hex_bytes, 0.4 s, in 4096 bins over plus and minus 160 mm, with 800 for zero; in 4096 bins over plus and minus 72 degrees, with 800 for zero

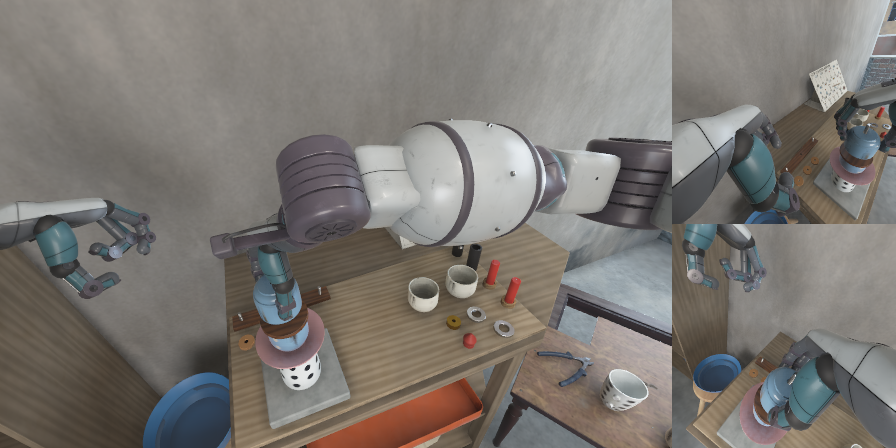R -134 364 329, -14 99 -9, -48 1 88, 63, tips 22 15 153, 34 98 155, 9 99 154. L -351 306 341, 41 91 -8, -20 1 -98, 29, tips 24 -24 133, 24 -92 135, 9 -54 93. Camera 652, -6 59 80, 100 10 0

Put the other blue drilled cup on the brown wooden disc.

7DA8048E5800800800978800800800800800800800800800800800800800800800C16800800800800800800800800800
